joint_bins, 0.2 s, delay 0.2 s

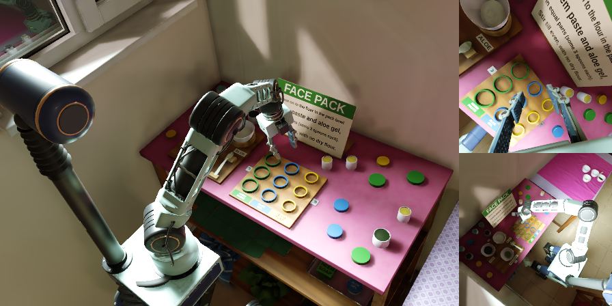R joints 42 29 51 108 -36 47 -41, 536 -29 109, 19 -5 -98, 91 -37 20, 56. Torso joints 284. Base. Camera -265 -613 1146, 47 51 -72, 62 -77 -13

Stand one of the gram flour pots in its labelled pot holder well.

121 139 114 106 136 140 154 104 128 128 128 128
